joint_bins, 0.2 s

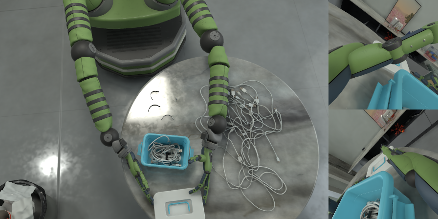R joints -5 88 7 26 68 25 -15, 955 95 499, 17 96 -23, 97 -20 -13, 32, tips 63 122 85, 27 162 112, 4 176 117. L joints 26 89 77 35 124 -25 -150, 985 183 487, 33 -84 -42, -92 -39 5, 108, tips 144 -20 46, 22 -112 143, 2 -173 120. Torso joints 20. Camera 1185 122 1777, -36 1 -93, 9 100 -3

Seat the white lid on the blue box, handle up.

128 128 128 128 128 128 128 62 128 128 128 128 128 128 128 125 131 128 128 128 128 128 128 128 237 128 128 128 130 131 130 129 120 119 128
